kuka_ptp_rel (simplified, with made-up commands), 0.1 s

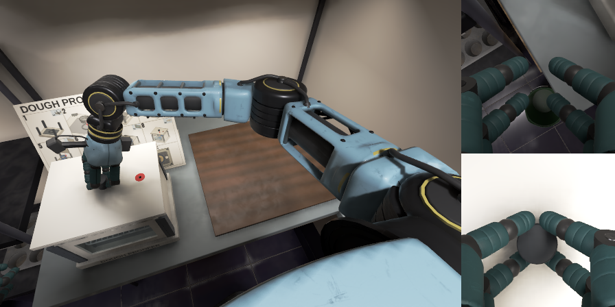R joints 78 14 -81 77 -87 68 -123, 505 88 217, -2 49 -87, 100 4 0, 3, tips 19 -10 128, 19 9 129, -19 11 129, -19 -12 129. L joints 5 79 -28 103 -91 44 -126, 461 364 90, 36 -33 -87, -71 -70 -3, 16, tips 19 16 131, 19 -16 131, -19 -16 131, -19 16 131. Torso joints 865. Base. Head -32 52. Camera 119 -37 659, 53 -33 -79, -52 -85 0

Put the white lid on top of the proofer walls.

R: PTP_REL {A1 -0.06, A2 -0.14, A3 -0.30, A4 -0.12, A5 -0.34, A6 -0.10, A7 0.30}
R: GRIP(0.0)
L: GRIP(16.4)
